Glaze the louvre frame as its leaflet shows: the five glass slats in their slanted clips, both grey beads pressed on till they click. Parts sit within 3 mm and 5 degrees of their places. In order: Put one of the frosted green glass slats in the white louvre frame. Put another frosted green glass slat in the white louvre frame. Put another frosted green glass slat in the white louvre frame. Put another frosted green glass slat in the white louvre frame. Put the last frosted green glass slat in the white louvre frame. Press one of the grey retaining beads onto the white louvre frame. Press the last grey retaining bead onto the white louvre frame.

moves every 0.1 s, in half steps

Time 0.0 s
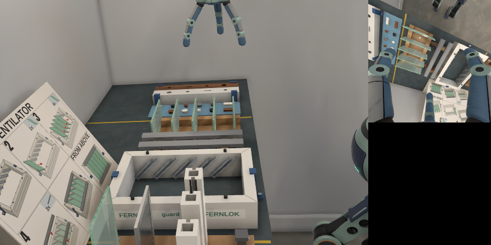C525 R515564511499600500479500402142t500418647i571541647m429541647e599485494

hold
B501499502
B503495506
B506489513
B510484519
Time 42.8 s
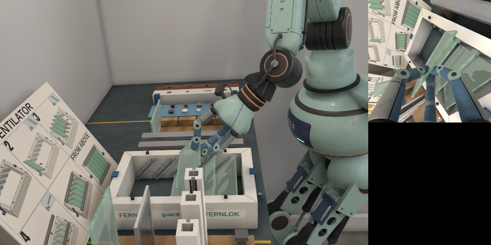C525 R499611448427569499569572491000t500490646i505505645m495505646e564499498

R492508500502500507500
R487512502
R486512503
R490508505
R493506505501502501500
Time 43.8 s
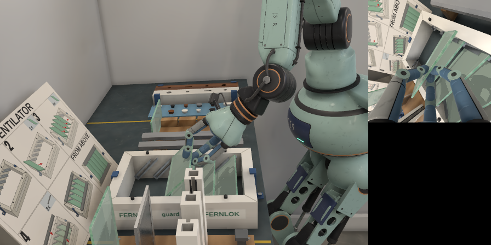C525 R494616448426567506566574492000t500490646i505505645m495505646e560505492

R497510497
R497510500
R493510502
R487512502
R486512501
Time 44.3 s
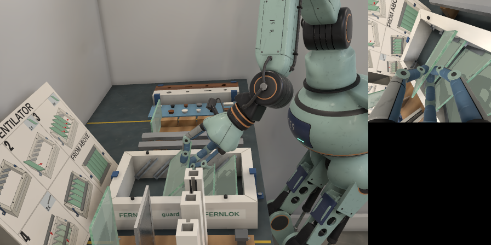C525 R492619448426567507566575492000t500490646i505505645m495505646e558507490

R492508500
hold
hold
R493508502
R482518502
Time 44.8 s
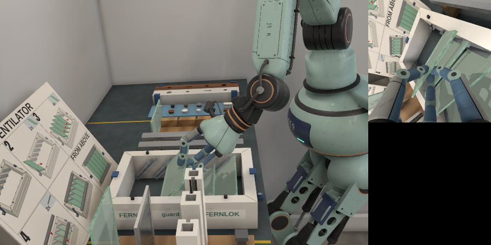C525 R490621448426567507566575492000t500490646i505505645m495505646e557509489

R477522501
R479522502t500518489i480487485m520487484
R482520502t500506497i493495496m507495496
R485518502t500499500i501500500m499500500
R490512502t500497500i503502500m497502500
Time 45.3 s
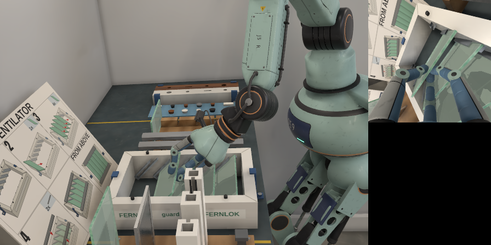C525 R484627449426567507566575492003t500488647i506505646m494505647e552513487

Rt500496499i504503499m496503499
Rt500495499i506503500m494503499
R501500501500500500500i508504501m494502500
Rt500499500i508505502m494502501
Ri507505502m495502501
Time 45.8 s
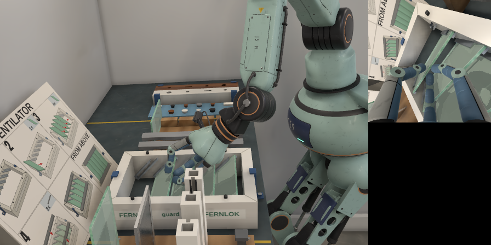C525 R484627449426567507566574492015t500482646i513506645m487508646e552513487

R508492500500500494500i506505502
R515482498498500487500t500499500i506506502m496502501
R518472498498500482500m498501501
R518464498498500479500i499500500m500501500
R514454499497500473500i497498500m501500500
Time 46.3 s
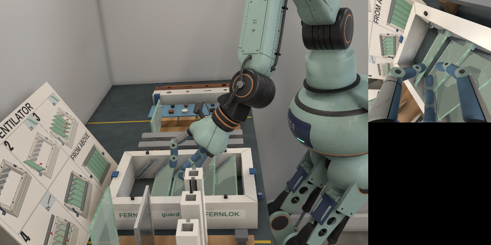C525 R488622448435576506575565491024t500482646i519511647m483510647e555507493

R510446504497500468500
R501450525496500466500
R491460551497500468500
R479476576497500473500
R473490592498500479500
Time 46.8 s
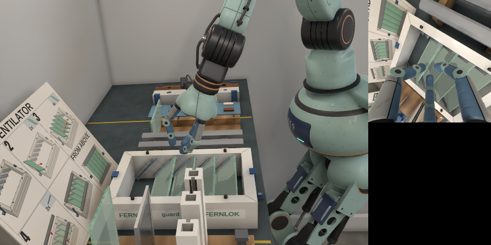C525 R487611459458591503590542490021t500482646i516509647m484509647e556498507

R470496598499502480500
R469496602499502480500
R471496600499500480500
R472498599499500480500
R470498598501500482500
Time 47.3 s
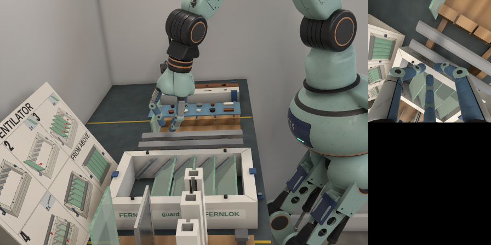C525 R480610486476597501596524489021t500482646i516509647m484509647e552495520

R469498599501500482500
R469498599498500482500
R470498598498500482500
R470498598501500482500
R472502596502500483500
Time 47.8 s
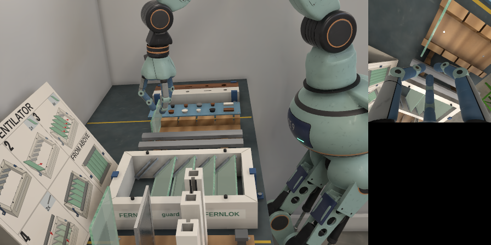C525 R472610513493600500599507488021t500482646i516509647m484509647e545497530

R474512590501500487500
R481524580500500492500
R487526561
R492524539
R497514519
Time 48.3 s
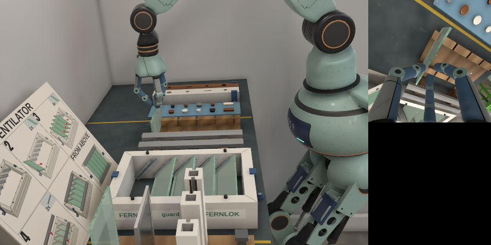C525 R467615532500600500599500489021t500482646i516509647m484509647e538502537

hold
R500500500
hold
R500502500
R500514500
R501528499t500504501i495497500m505497500
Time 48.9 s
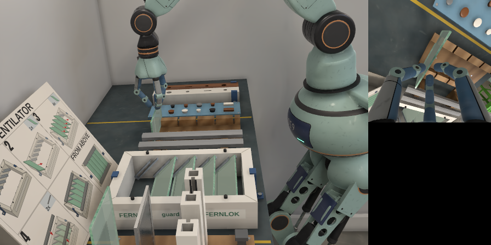C525 R467617533500600500599500489021t500482646i516509647m484509647e537503537

R501532499
R500530500t500505500i495497500m505497500
R500516500t500506500i495497500m505497500
R500504500t500506500i495497500m505497500
Rt500500499i495497499m505496499
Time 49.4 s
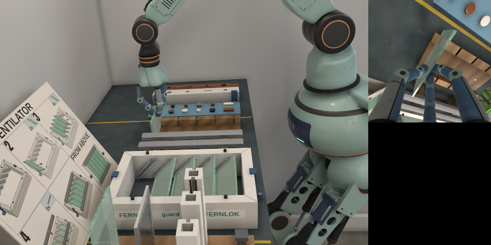C525 R467623533500600500599500489008t500488648i510506648m490507648e534505537

Rt500499499i499499499m506496499
Rt500508496i493495495m507495495
Rt500519492i484490489m516490489
Rt500525486i474484479m525484478
Rt500525485i473483477m527482476
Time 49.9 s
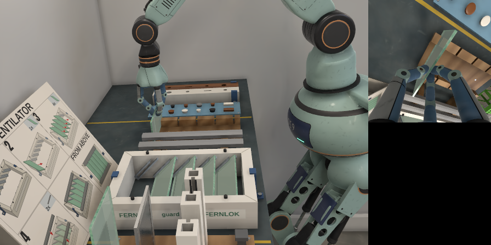C525 R467623533500600500599500489001t500490647i506505646m495506646e534505537

R500496500
R500484500
R500470500m525482477
R500462500
R500454500
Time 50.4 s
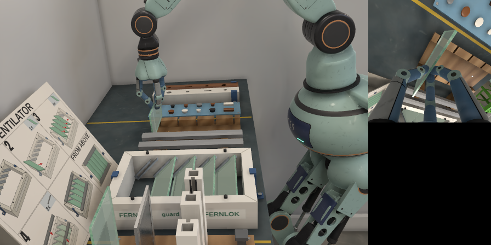C525 R467616533500600500599500489000t500490647i505505646m495505646e537503537

R500440500
R501424496
R506418476500500503500
R513426453500500508500
R524456427501500514500
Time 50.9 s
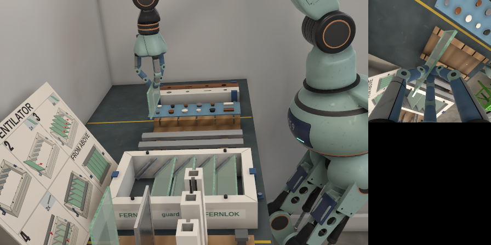C525 R469597526495600500599505488000t500490647i505505646m495505646e547495535

R531488407499498518500
R534504398500498521500
R532506397500500521500
R532506397500500524500
R534508398500498527500
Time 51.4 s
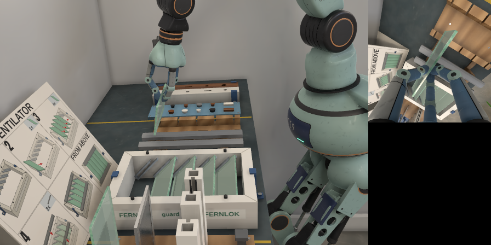C525 R477598498474596501596526489000t500490647i505505646m495505646e558490528

R536510395500498527500
R536510398498498528500t500524484i475483479m525482478
R534512398499498531500
R535514396499498534500
R535514396499498537500
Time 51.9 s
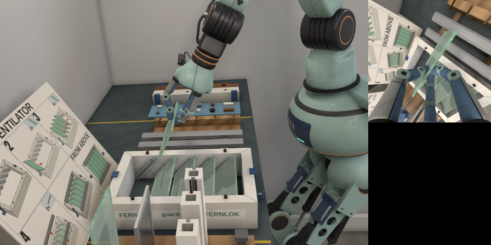C525 R486601469447585500584553491000t500491646i505505646m495505646e563490518

R532516399499498537500
R521524406497498536500
R506532419497500530500
R489538452499500518500
R478536483499500510500t500525484i474483478
